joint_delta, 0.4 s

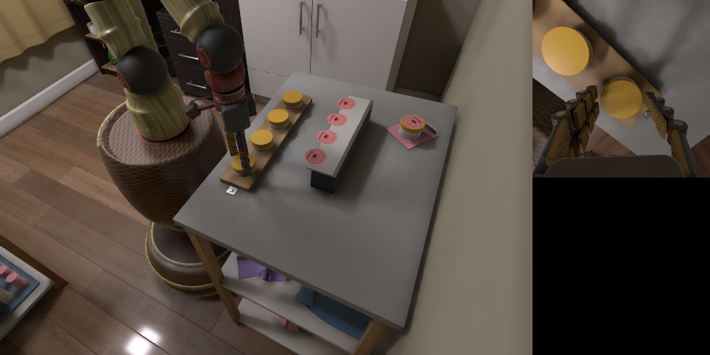R joints 36 -19 34 118 0 47 -59, 322 -212 54, 0 -1 -100, 39 -92 1, 68. Torso joints 32. Base. Camera 476 -729 601, -12 64 -76, 99 10 -7

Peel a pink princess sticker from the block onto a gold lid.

R489486475490496537488480 B500500500
